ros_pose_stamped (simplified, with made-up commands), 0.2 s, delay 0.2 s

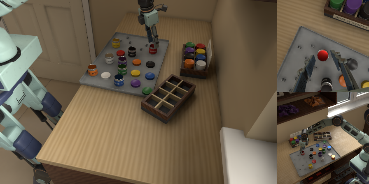R 588 402 76, 21 13 -97, 53 -85 0, 56. Base. Camera 613 -589 637, -7 72 -69, 99 12 3
pose: {position: {x: 0.5875, y: 0.4017, z: 0.0759}, orientation: {x: -0.953, y: -0.275, z: -0.121, w: 0.033}}
gripper: {position: 0.0560}
base: {forward: 0.0000, left: 0.0000, turn_left: 0.000}

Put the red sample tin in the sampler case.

pose: {position: {x: 0.5873, y: 0.4012, z: 0.0559}, orientation: {x: -0.949, y: -0.290, z: -0.120, w: 0.035}}
gripper: {position: 0.0160}
base: {forward: 0.0000, left: 0.0001, turn_left: 0.001}
